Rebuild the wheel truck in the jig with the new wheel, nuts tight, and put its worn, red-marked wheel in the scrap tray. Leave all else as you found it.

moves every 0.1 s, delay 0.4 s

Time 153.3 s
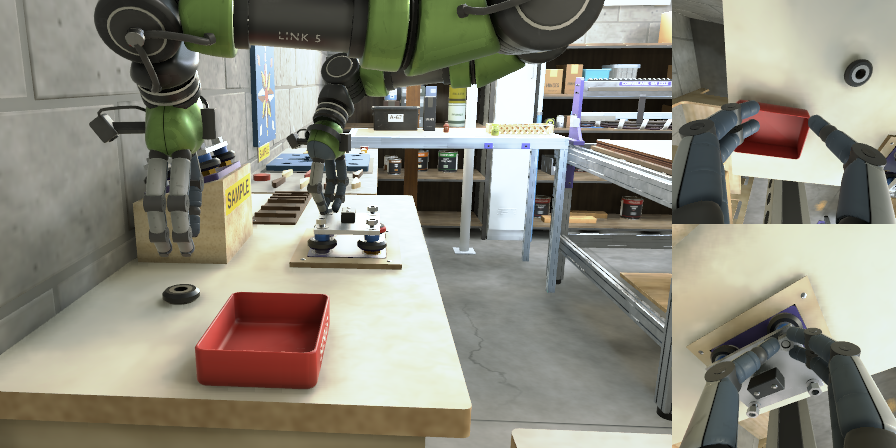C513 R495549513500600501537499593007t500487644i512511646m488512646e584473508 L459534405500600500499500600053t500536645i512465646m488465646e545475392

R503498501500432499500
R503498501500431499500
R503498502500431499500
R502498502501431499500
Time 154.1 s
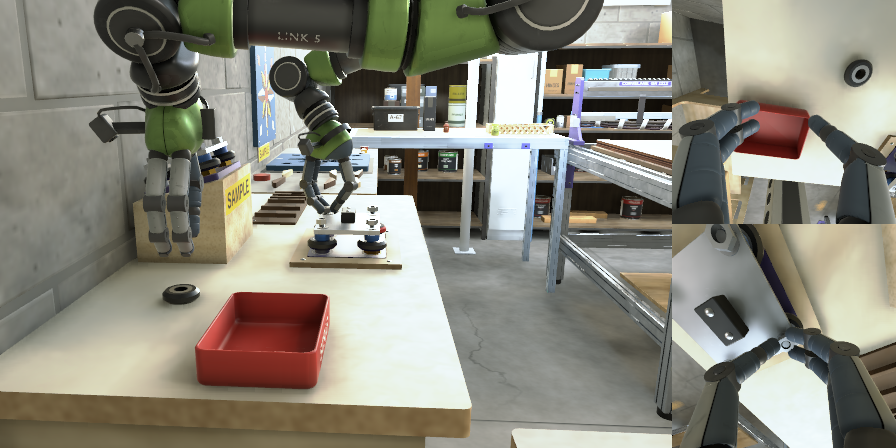C513 R496549514499600500406500535006t500487644i512510646m488511645e556453508 L458534405500600500499500600053t500536645i512465646m488465646e545475392

R501499502501431500500
R500499502501432500500
R500499501501432501500
R500499501501432501500
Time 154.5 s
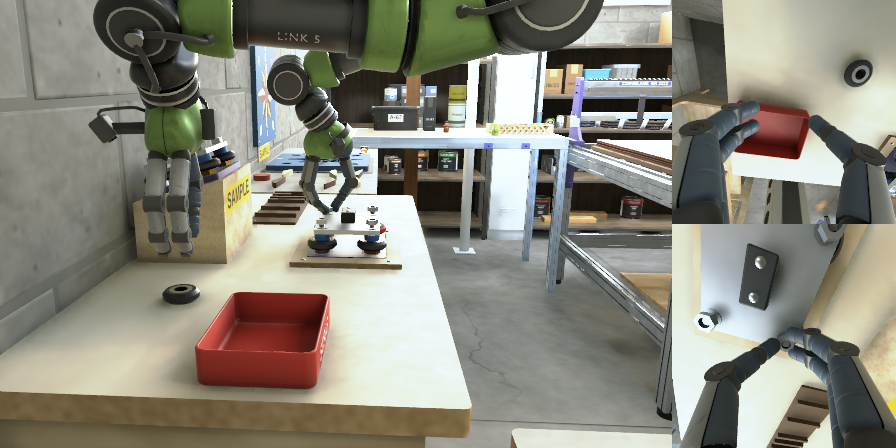C513 R496549514500600499410499457006t500487644i512510646m488511645e559457502 L458534405500600500499500600053t500536645i512465646m488465646e545475392

R500499501501431501500
R500499501501431500500t500511495m500494497
R500499500501431500500
R500499500500432501500m500493497
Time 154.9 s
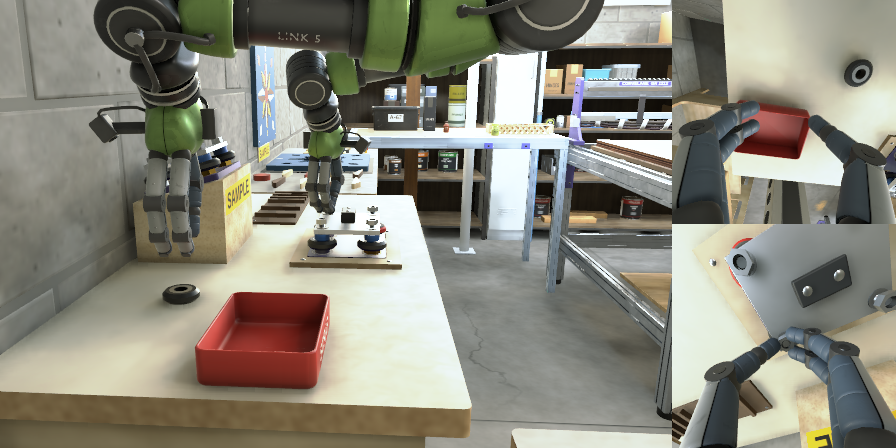C513 R496549514500600499468499405006t500488644i512511646m488511645e573468498 L459534404500600500499500600053t500536645i512465646m488465646e545475392

R501499500500435501500t500512495i500490496m500492497
R501499500500439501500
R500499500501454502500
R500499500500473502500
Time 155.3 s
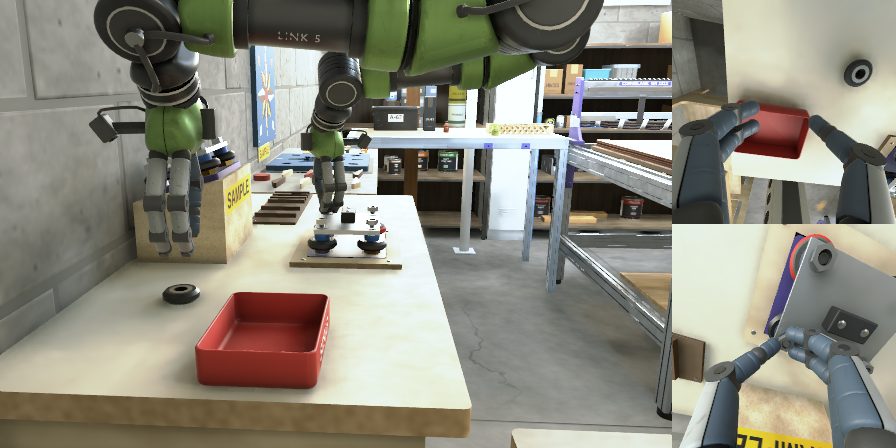C513 R495549514501600500546499411006t500488644i512511646m488512645e588476498 L459534405500600500499500600053t500536645i512465646m488465646e545475392

hold
hold
Ri500489495m500491497
hold
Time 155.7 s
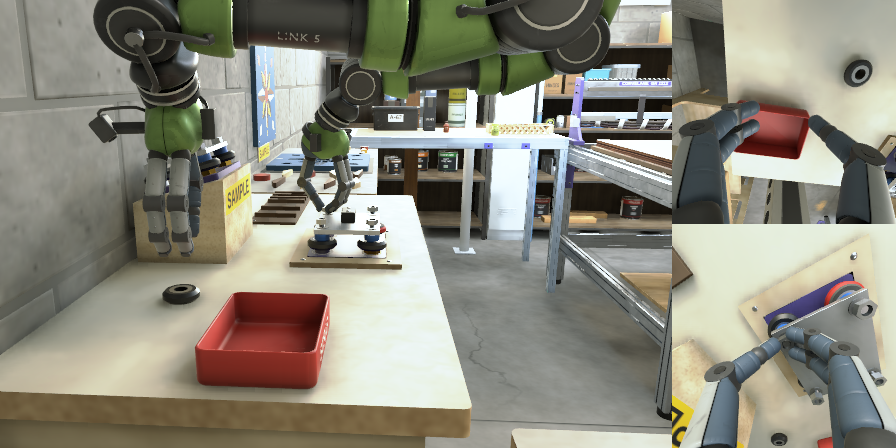C513 R495549514501600500593499463006t500488644i512511646m488512645e596479500 L458534405500600500499500600053t500536645i512465646m488465646e545475392

Rt500508497i500492497m500494498
Rt500502499i500498499m500498499
R502499501500501500500t500499500i500501500m500501500
R502499501500503500500t500497500i500502500m500502500
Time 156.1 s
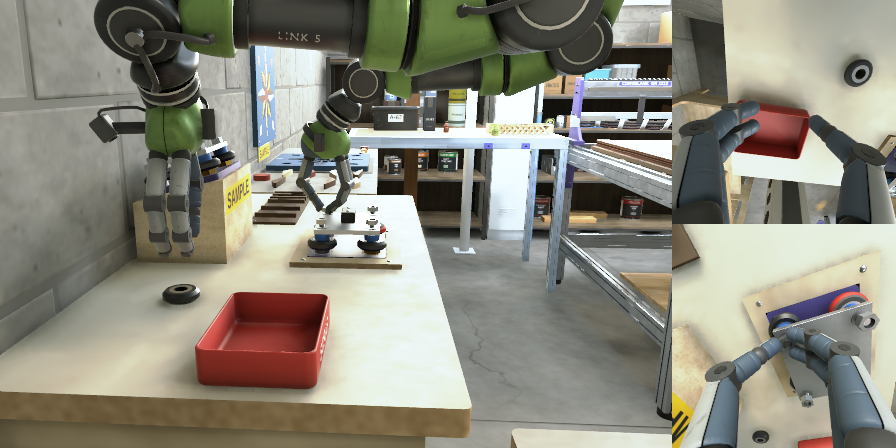C513 R495549514500600500596500472006t500488644i512511646m488512646e597479500 L458534405500600500499500600053t500536645i512465646m488465646e545475392

R502498501500509500500t500497500i500503500m500503500
R502497501500526499500t500497500i500503500m500503500
R502495501500543499500i500503500
R502495501500557500500t500499500
R501496501501564501500t500499500i500503500m500501500
R502498501501567501500t500498501m500502500
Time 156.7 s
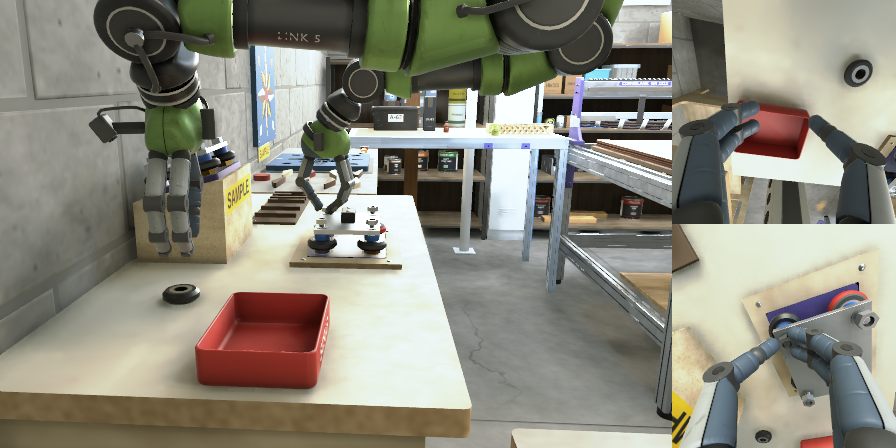C513 R495549514500600500595500469011t500486644i512513646m488514646e597479500 L458534405500600500499500600053t500536645i512465646m488465646e545475392

R501499501501568501500t500497501
R502499501500568500500t500497501
R502499501500568500500i500501500
R502498501500568499500
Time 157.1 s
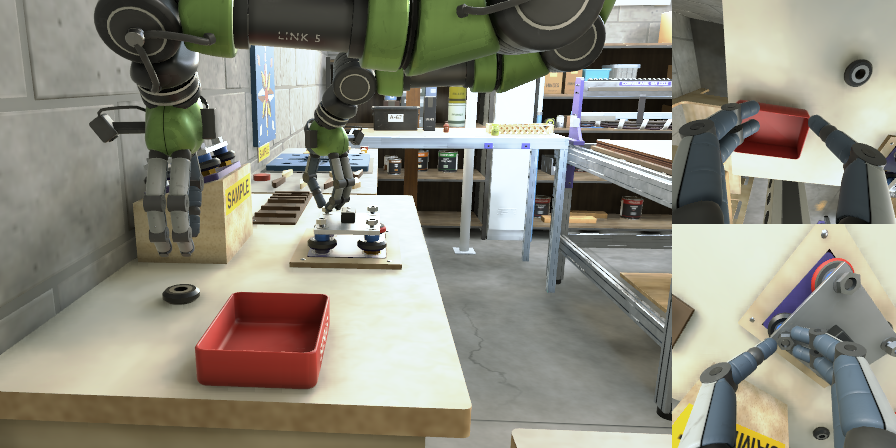C513 R496548514501600499563499422016t500484644i512516646m488517646e592477498 L459534405500600500499500600053t500536645i512465646m488465646e545475392

R503498500500569499500
R503498500500569499500
R503499500500568499500
R503498500500568499500
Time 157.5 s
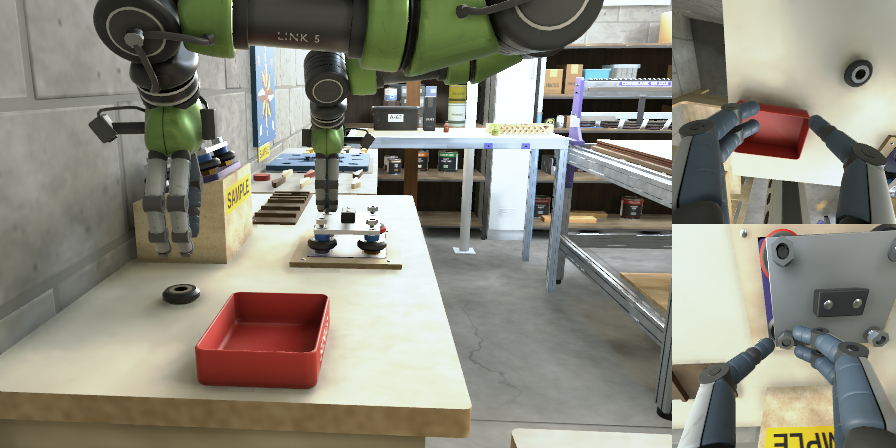C513 R496548514499600499489499401020t500481645i512518646m488518646e578471497 L458534405500600500499500600053t500536645i512465646m488465646e545475392

R503498500500568500500
R503498500500569500500
R503498500500568500500
R502498499499568500500
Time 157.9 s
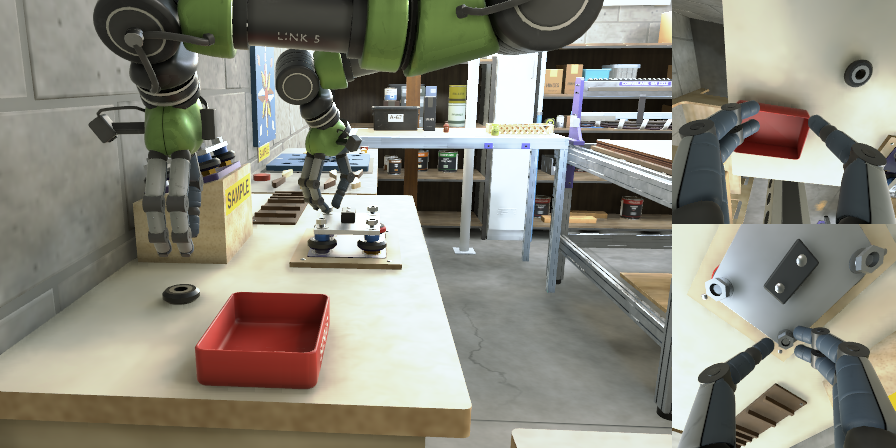C513 R496548514499600500420499439021t500480645i512519646m488518646e563461500 L458534405500600500499500600053t500536645i512465646m488465646e545475392

R502499499499568500500
R502499499499569500500
R501499499499569500500
R501499499499568500500
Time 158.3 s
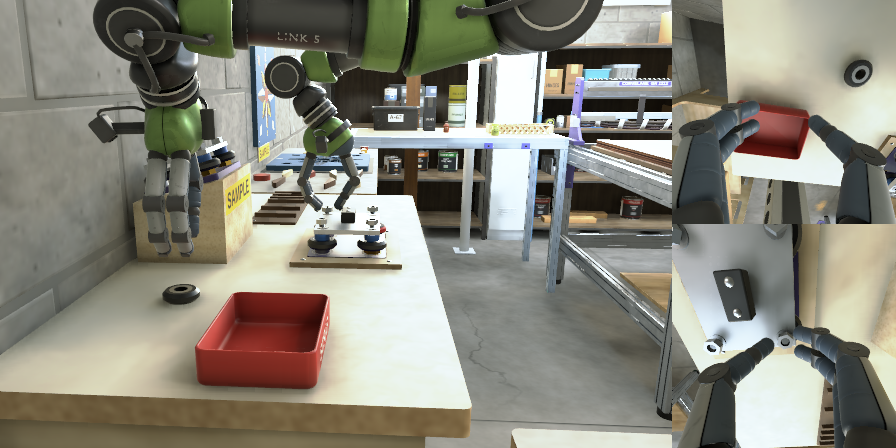C513 R496548514499600501401499515021t500480645i512519646m488518646e557455506 L458534405500600500499500600053t500536645i512465646m488465646e545475392

R501499500499568501500
R501499500499568501500
R501499500500568501500
R500499500500568500500
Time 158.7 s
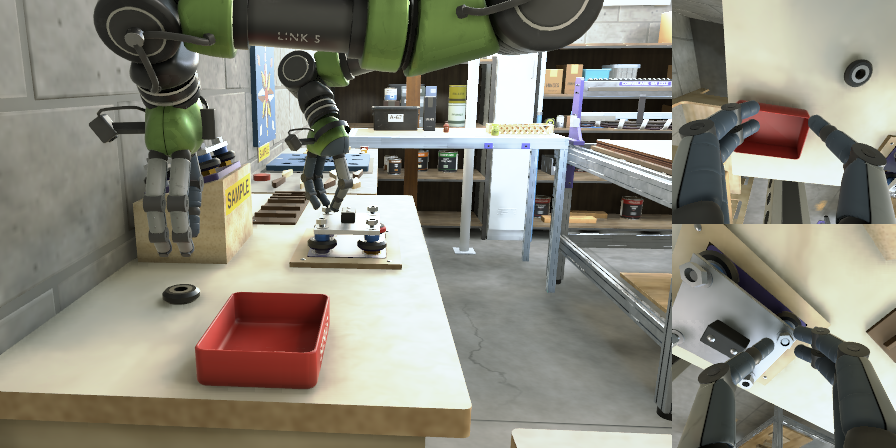C513 R496548513500600501442499581021t500480645i512519646m488518646e565462510 L458534405500600500499500600053t500536645i512465646m488465646e545475392

R500499500499566501500
R500499499499548501500
R501499499499527501500
hold
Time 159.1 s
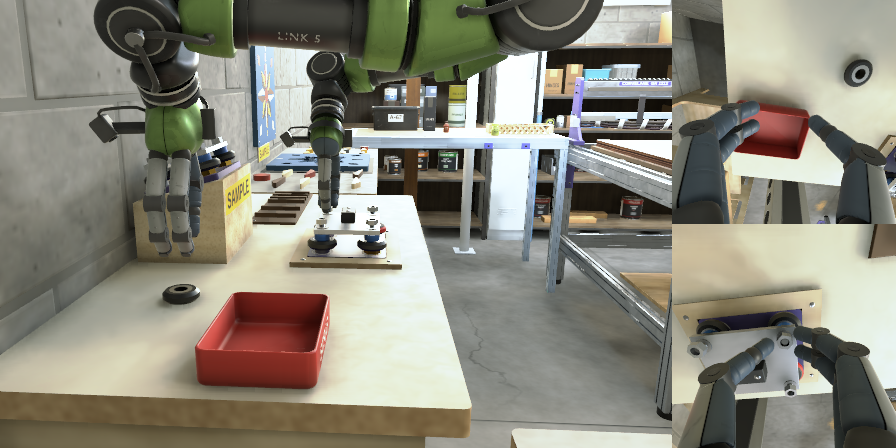C513 R495548514500600501518499598021t500480645i512519646m488518646e580471509 L459534405500600500499500600053t500536645i512465646m488465646e545475392

hold
hold
hold
R501502501501499500500t500504500i500495500m500496500
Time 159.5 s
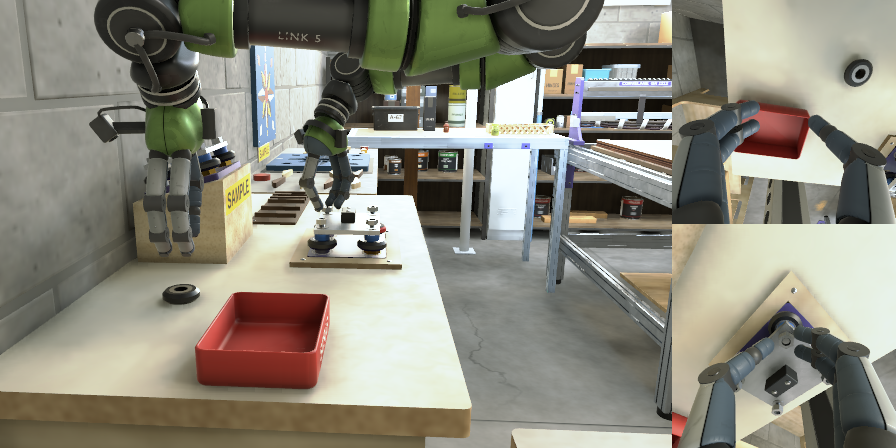C513 R495547513500600500571500571021t500480645i512519646m488518646e590476506 L459534405500600500499500600053t500536645i512465646m488465646e545475392

R501504501
R501504501t500504500
R501502500500499501500t500504500i500495500m500496500
R501501500500498501500t500504500i500496500
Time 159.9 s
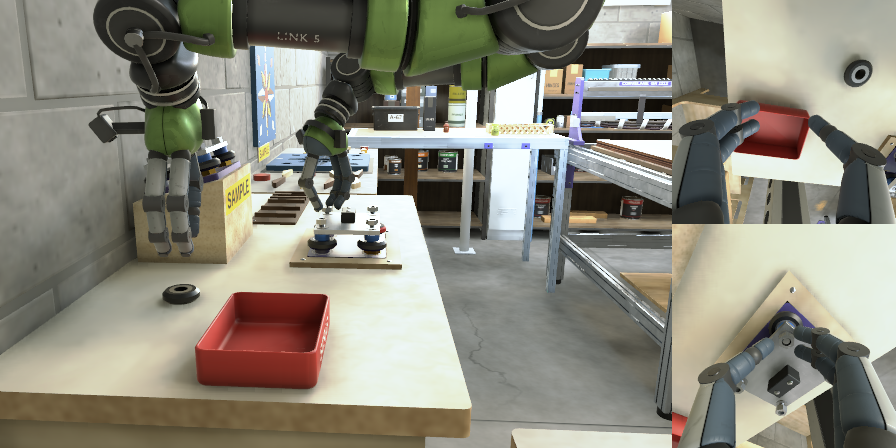C513 R495548513500600500572500569021t500480645i512519646m488518646e591477505 L458534405500600500499500600053t500536645i512465646m488465646e545475392

R501500500500493500500t500501500i500499500m500499500
R502500500500475500500t500505497i500497498m500496498
R502500500500455500500t500508496i500494497m500493497
R502500500500440500500t500509496i500493497
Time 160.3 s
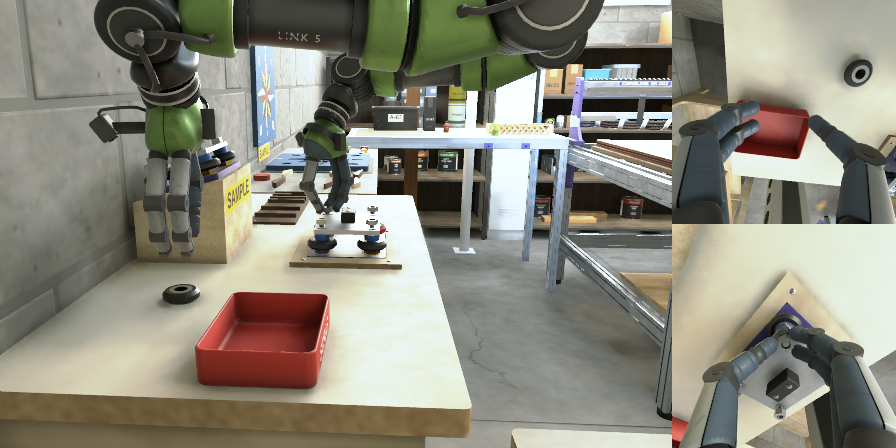C513 R495549513500600500572500570012t500485645i512514646m488515646e590476506 L459534405500600500499500600053t500536645i512465646m488465646e545475392

R502499500500433499500t500509496
R503499500500432499500t500510495i500493497m500493497
R503498500499431499500t500512495i500493497m500492497
R503498501499432499500t500512495i500492497m500491497
